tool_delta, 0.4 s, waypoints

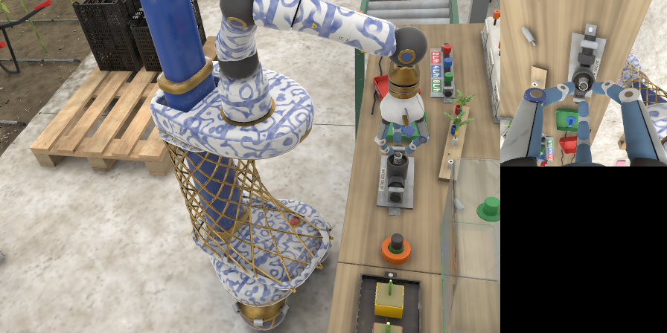R 221 765 827, 0 100 0, -82 0 57, 31, tips 0 -24 147, 20 11 146, -20 11 146. Base. Camera 886, -10 68 72, 99 15 0

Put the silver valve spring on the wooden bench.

R499500524500500500492t500506500i496498500m504498500 B500500500
